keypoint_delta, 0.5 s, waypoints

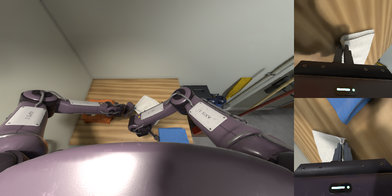R 49 761 236, 37 82 44, -52 58 -63, 5. L -108 763 364, 37 82 44, 52 -57 63, 5. Base. Head 0 58. Camera 1235, 0 85 53, 100 0 0

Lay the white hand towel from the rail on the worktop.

R489513488501500500506495506 L491512490498502497503497504 B500500500
